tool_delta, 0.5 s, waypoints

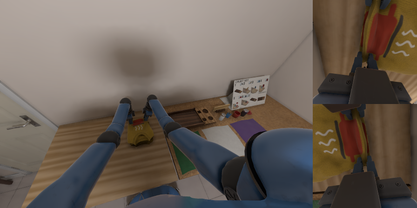R -97 756 551, -29 95 -11, -25 3 97, 15. L -220 756 518, 1 100 -4, 24 -4 -97, 18. Base. Camera 819, 0 72 69, 100 0 0

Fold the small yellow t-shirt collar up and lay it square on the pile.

R501509496495500498517 L500490496505500500514 B500500500
